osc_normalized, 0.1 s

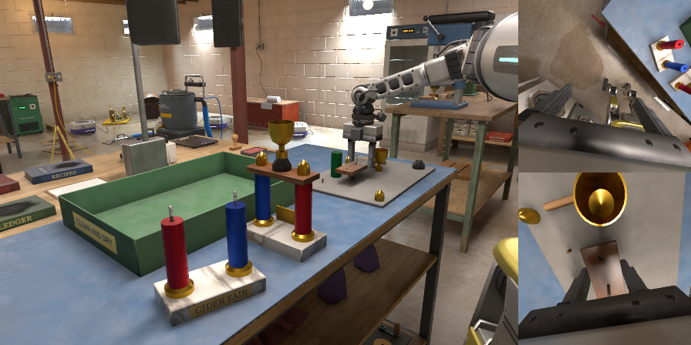R 233 -675 910, 0 0 -100, -85 52 0, 55. L 396 289 1262, 0 0 -100, 0 -100 0, 110. Base. Camera 316 516 1245, 19 -93 -30, -98 -19 -3

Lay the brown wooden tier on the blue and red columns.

[0.034, 0.038, 0.140, -0.001, -0.001, -0.006, 0.18, 0.000, 0.000, 0.000, 0.000, 0.000, 0.000, -1.00, 0.000, 0.000, 0.000]
